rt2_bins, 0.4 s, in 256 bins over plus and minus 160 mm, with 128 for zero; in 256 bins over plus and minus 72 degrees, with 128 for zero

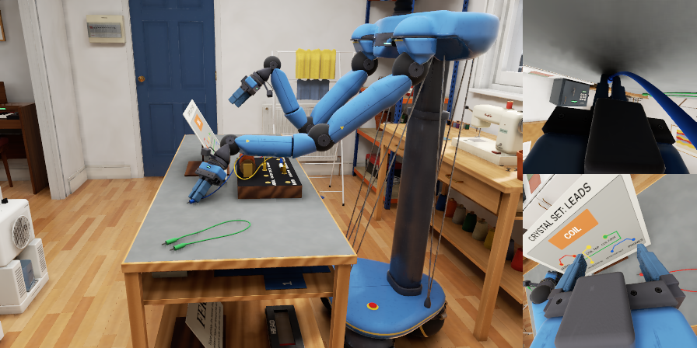R 644 -215 270, 71 0 -70, -27 -93 -27, 94. L 798 263 18, 56 49 -67, -66 75 0, 10. Base. Camera 701 1490 493, -10 -95 -31, -100 10 1

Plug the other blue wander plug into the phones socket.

0 128 128 128 128 128 128 0 121 115 172 118 121 136 255 128 128 128
